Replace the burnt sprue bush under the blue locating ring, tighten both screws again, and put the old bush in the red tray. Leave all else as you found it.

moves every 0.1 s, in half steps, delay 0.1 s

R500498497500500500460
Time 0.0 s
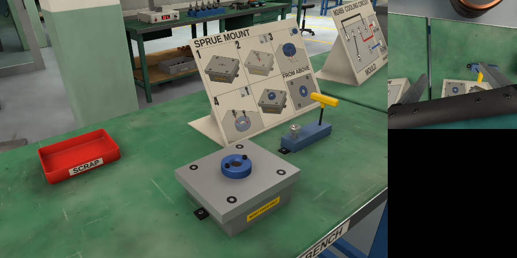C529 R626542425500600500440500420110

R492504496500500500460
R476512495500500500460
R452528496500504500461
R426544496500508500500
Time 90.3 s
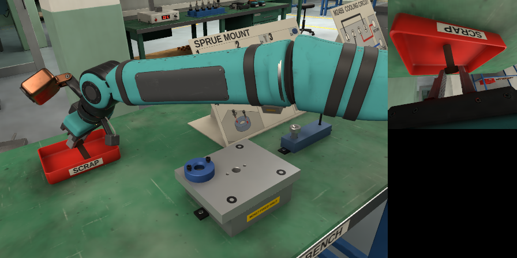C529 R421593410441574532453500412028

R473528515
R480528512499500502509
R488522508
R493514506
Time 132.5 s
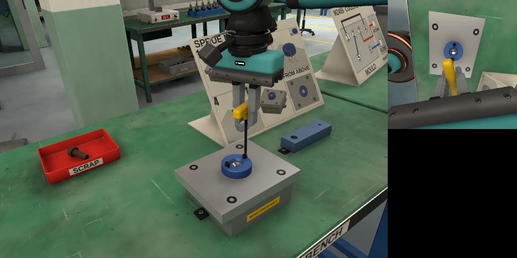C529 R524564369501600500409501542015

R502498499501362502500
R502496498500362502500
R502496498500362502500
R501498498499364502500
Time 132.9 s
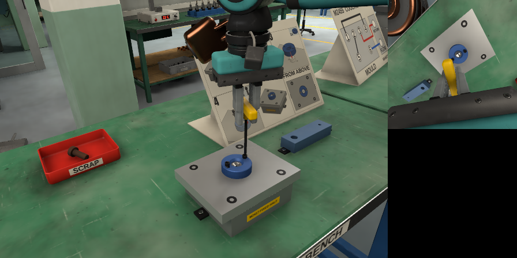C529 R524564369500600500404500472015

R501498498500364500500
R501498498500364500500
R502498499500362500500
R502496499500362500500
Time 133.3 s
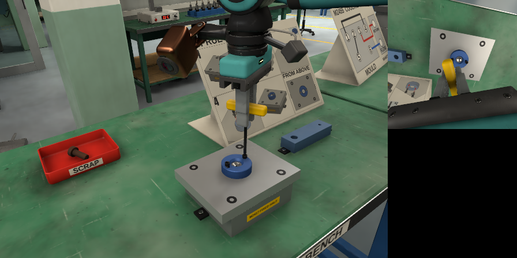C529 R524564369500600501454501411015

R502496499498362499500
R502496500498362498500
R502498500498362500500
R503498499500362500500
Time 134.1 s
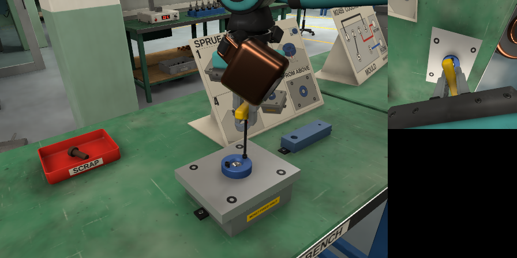C529 R524564369499600500595501470015

R504500499500408500500
R502504500
R502506498500484498500
R500508498
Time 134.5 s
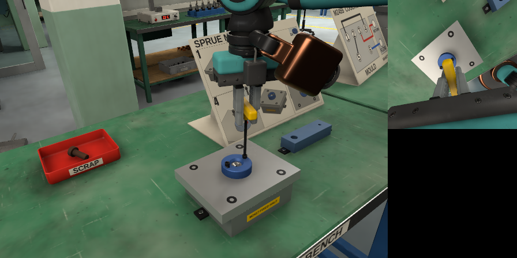C529 R524565369499600500598501519015

hold
R502502498
hold
hold
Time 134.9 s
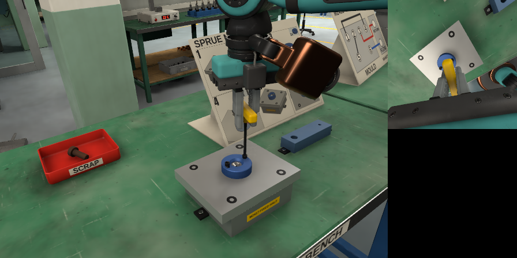C529 R524566369500600500598500520015

R502498498500546500500
R502498498500592500500
R502498498500626500500
R502498500500634500500
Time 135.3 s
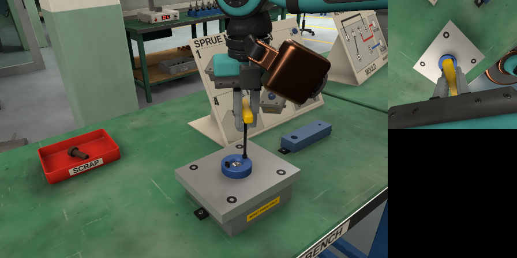C529 R524566369500600500599500489015

R502498500500636500500
R502498499500638500500
R502498499500638500500
R503498500500638500500
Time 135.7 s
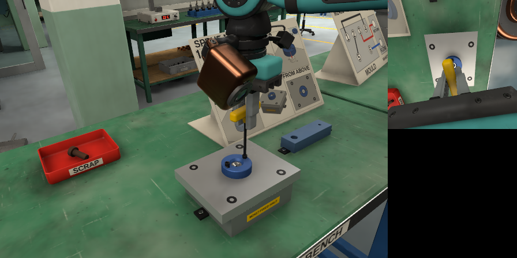C529 R524566369500600500552500415015

R503498499500638500500
R503498499502638501500
R502498498502638500500
R504498500502638500500
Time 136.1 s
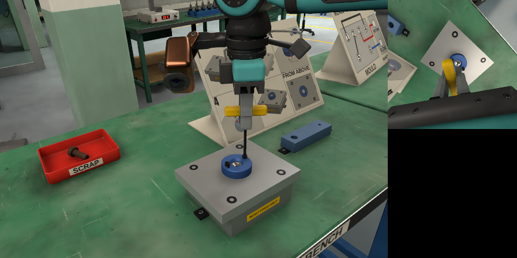C529 R524566369500600500474500403015

R504498499500638500500
R504498498500638500500
R502498499500638500500
R503498500501638498500
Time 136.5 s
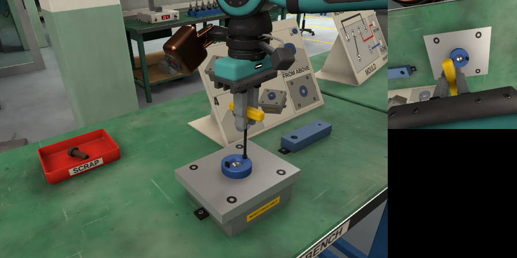C529 R524566369499600500417499444015

R503498499501638498500
R502498499501638498500
R502498498500638498500
R502498500500636498500
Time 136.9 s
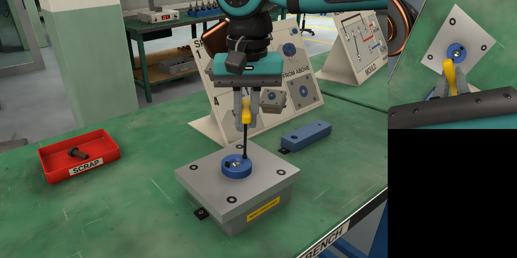C529 R524566369499600500405499533015

R502498499499636498500
R503498498500638500500
R503498497500638500500
R501498498500638500500
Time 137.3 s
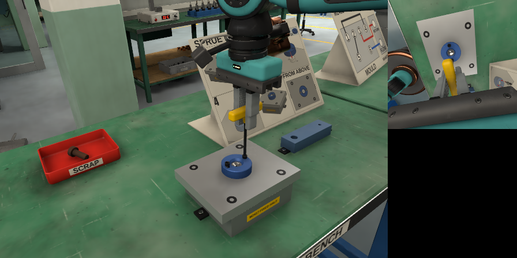C529 R524566369499600500450499586015

R503498499499636497500
R502498498498630498500
R502494498498592500500
R502492500
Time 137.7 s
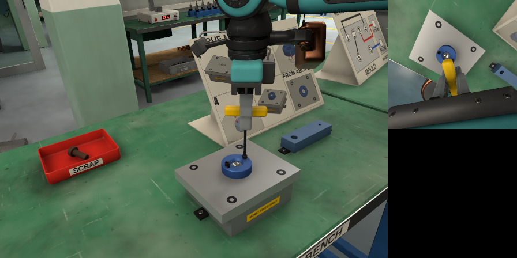C529 R524566369500600501532500595015

R502488499
R502486499499496498500
R502488499500456500500
R502494499500412500500
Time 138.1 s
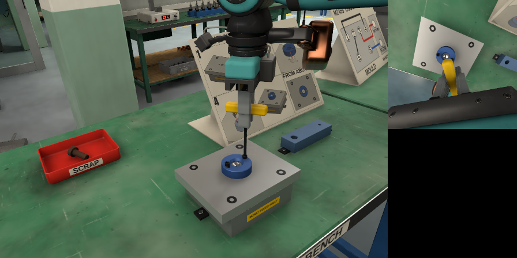C529 R524565369500600500532500595015

R502496499500378500500
R502498500500366502500
R502498500502364502500
R502498499501364502500
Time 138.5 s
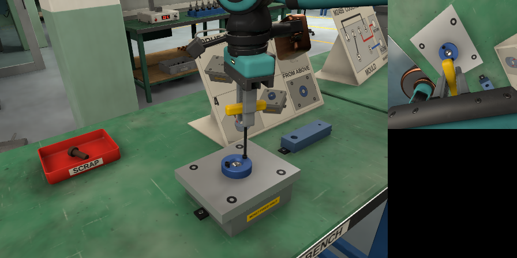C529 R524565369500600499459501591015

R503496499502364501500
R501496498502362501500
R501498499500362500500
R502498499500362500500
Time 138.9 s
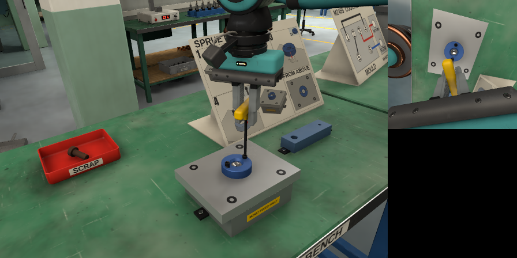C529 R524564369500600500405500533015

R502498499500362500500
R502496500500362502500
R502496498500362502500
R502498499499364502500
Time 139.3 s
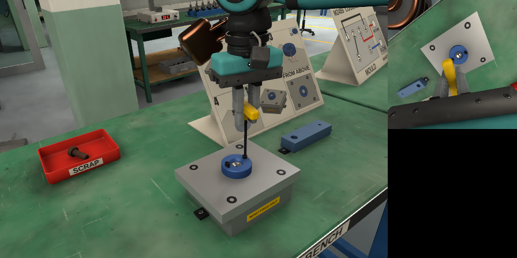C529 R524564369500600500412500453015

R501498498499364502500
R500498500500362500500
R502496499500362500500
R502498499500362500500
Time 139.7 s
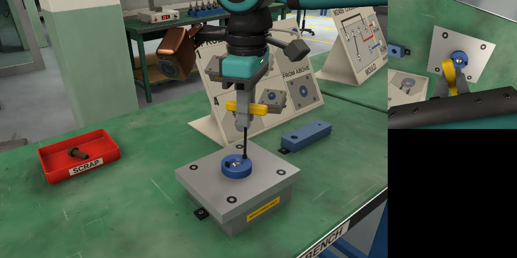C529 R524564369500600501464500407015

R502498499498362501500
R502498500498362498500
R502498498500362498500
R503498499500364500500
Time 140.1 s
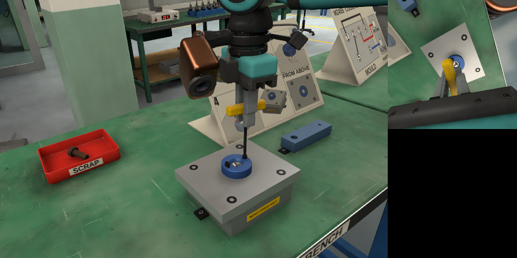C529 R524565369500600500543500410015

R503496499500364500500
R503496500499362499500
R502498499499362498500
R502498499500370500500
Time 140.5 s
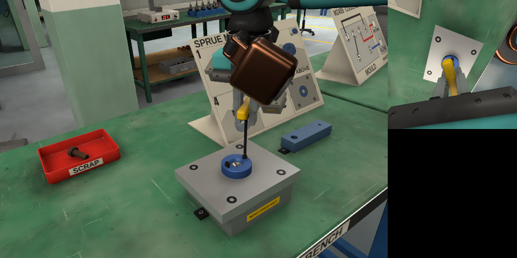C529 R524564369500600500598500479015

R502500500500408500500
R502504498502452500500
R502508498
R502508498
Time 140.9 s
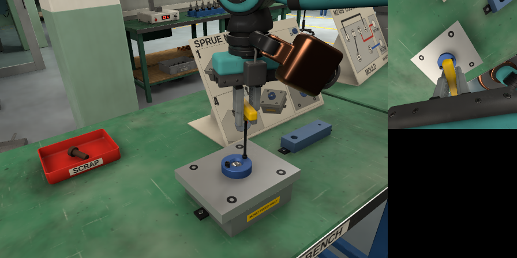C529 R524565369500600500598500520015

hold
hold
hold
R502498498500544500500
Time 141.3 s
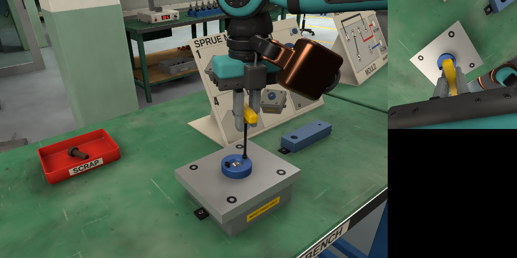C529 R524566369500600500598500520015

R502498498500590500500
R502498500500626500500
R502498500498634500500
R502498500498638500500
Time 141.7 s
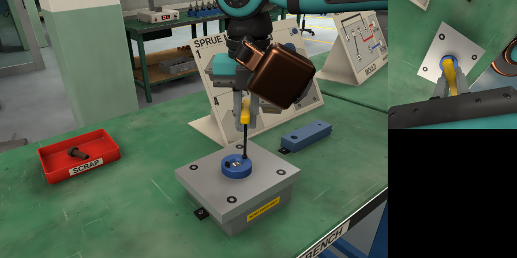C529 R524566369500600500592500460015

R502498499500638500500
R502498499500638500500
R503498500500638500500
R503498499500638500500
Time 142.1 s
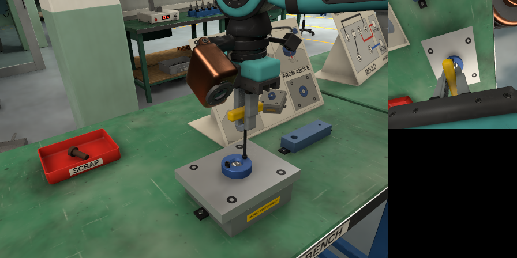C529 R524566369500600500544500410015

R503498499500638500500
R502498500500638500500
R502498500502638500500
R502498499502638499500
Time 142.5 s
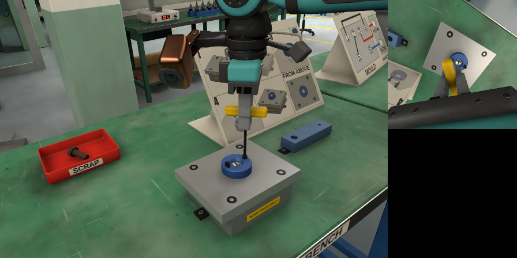C529 R524566370500600499455499411015

R502498499502638499500
R503498500502638499500
R503498500500638500500
R503498499501636498500
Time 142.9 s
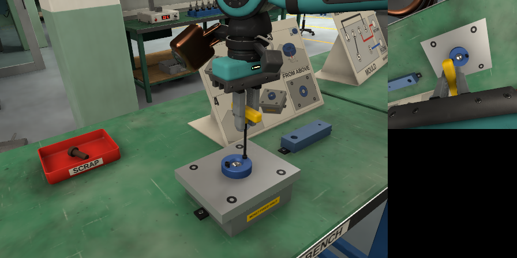C529 R524566370500600500407500463015

R502498499502636499500
R502498498502636498500
R504498499502636498500
R504498499500636500500
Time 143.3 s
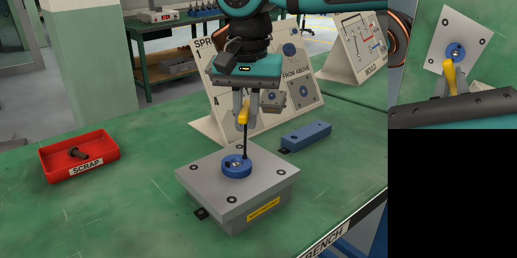C529 R524566369500600500409500541015

R502498499499638498500
R501498499500638497500
R503498500500638497500
R503498499500638500500
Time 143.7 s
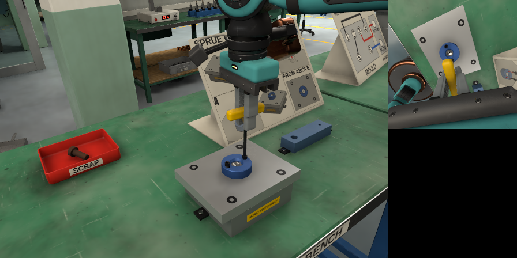C529 R524566369500600500477500597015

R502498499500630500500
R502494500500592500500
R502492500500548498500
R502488499
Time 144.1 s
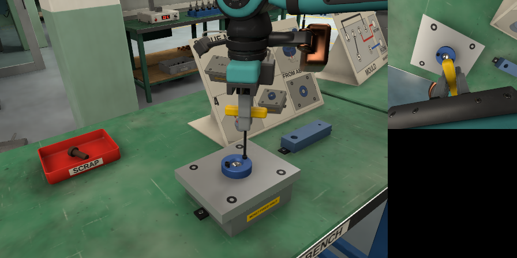C529 R524566369500600500534500594015

R504486499500496500500
R504488499500456500500
R502494499500412500500
R502496499500380500500
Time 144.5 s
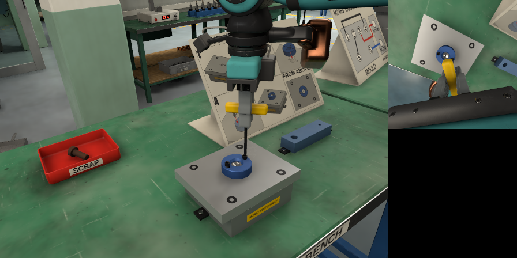C529 R525565369500600500517500599015

R502498500500368500500
R502498500500364502500
R502498500500362502500
R501496498500362500500
